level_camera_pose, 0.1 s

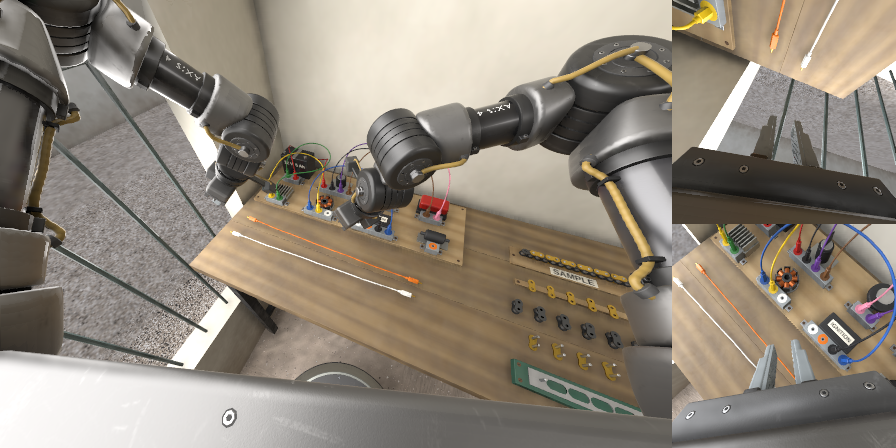R 32 430 369, -22 87 45, 81 -10 58, 21. L -302 414 427, -58 78 24, -28 9 -96, 21. Base. Camera 577, 0 78 63, 100 0 0
R508607342478587545581490558021 L424603357442578524472509404021 B500500500

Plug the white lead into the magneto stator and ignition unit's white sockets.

R522608330488594533576487564021 L424608356442577524471508405021
